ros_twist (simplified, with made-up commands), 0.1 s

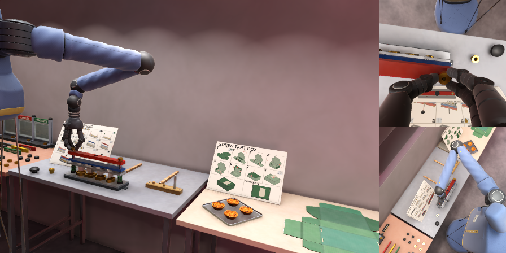R 487 -199 979, 0 1 -100, 10 100 1, 14, tips 0 -19 176, 15 17 178, -15 18 178. Base. Camera -900 -1172 1419, 96 20 -17, 22 -97 7

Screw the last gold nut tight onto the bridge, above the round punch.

twist: {linear: {x: -0.013, y: 0.004, z: 0.001}, angular: {x: -0.06, y: -0.05, z: -1.69}}
gripper: {position: 0.000}
thumb: {thumb_x: 0.000, thumb_y: 0.000, thumb_z: 0.000}
index: {index_x: 0.000, index_y: 0.000, index_z: 0.000}
middle: {middle_x: 0.000, middle_y: 0.000, middle_z: 0.000}
cmd_vel: {linear: {x: 0.000, y: 0.000}, angular: {z: 0.00}}
